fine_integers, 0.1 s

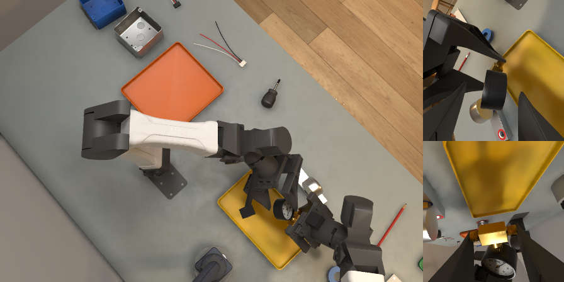R 218 -55 902, -19 71 -68, -98 -20 6, 59. L 210 -3 943, 9 -76 -65, -47 54 -70, 73. Camera 40 53 1970, 15 16 -98, 74 -68 0
21763,-5536,90152,-19373,16189,8924,5928,20966,-253,94258,7263,-26496,12586,7305

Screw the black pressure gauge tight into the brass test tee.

21762,-5550,90149,-19359,16206,8913,4928,20966,-253,94258,7263,-26496,12586,6223
